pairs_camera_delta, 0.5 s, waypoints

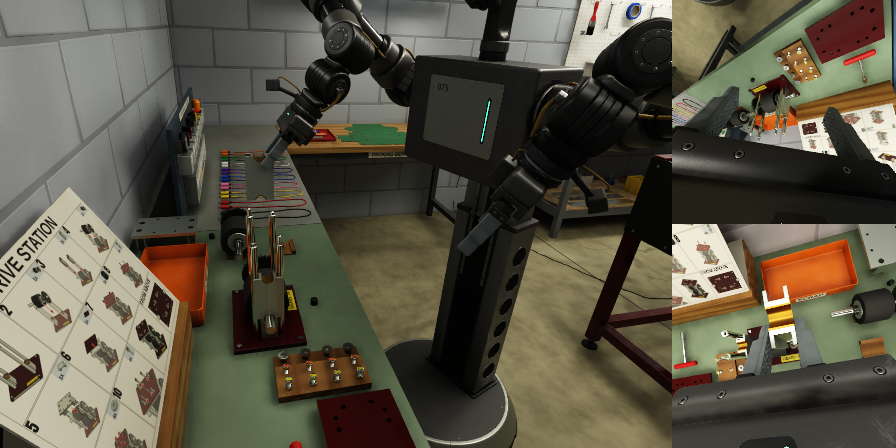R -149 -138 891, -64 75 20, -24 -43 87, 26. L 216 12 622, -44 67 60, -54 34 -77, 100. Camera 1394, 4 -90 -43

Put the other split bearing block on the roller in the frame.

R: position x=-7 y=+144 z=+69 rotation rx=-0.1 ry=+0.3 rz=+0.1 grip=-12 | L: position x=-1 y=-1 z=+1
